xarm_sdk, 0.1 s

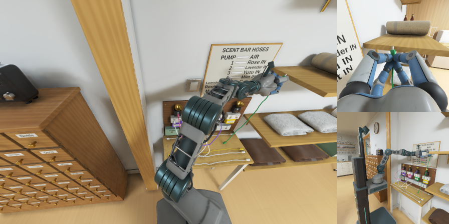R 492 -455 546, 23 -97 -2, -69 -15 -71, 5, tips 0 -14 157, 15 0 157, 0 10 157, -9 0 157. Base. Camera 24 154 810, 75 -8 -66, -11 -99 0
arm.set_servo_cartesian([492.1, -454.8, 545.9, -91.5, -44.8, -165.6])
arm.set_gripper_position(28)
arm.move_thumb(0.0, -14.3, 156.6)
arm.move_index(15.0, 0.0, 157.0)
arm.move_middle(0.0, 10.0, 157.0)
arm.move_ring(-9.3, 0.0, 157.4)
base.move(0.0, 0.0, 0.0)

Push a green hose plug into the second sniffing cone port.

arm.set_servo_cartesian([491.8, -449.1, 552.3, -91.5, -44.8, -165.6])
arm.set_gripper_position(0)
arm.move_thumb(0.0, 7.2, 143.1)
arm.move_index(-17.5, 0.0, 133.5)
arm.move_middle(0.0, -21.0, 132.9)
arm.move_ring(23.8, 0.0, 132.4)
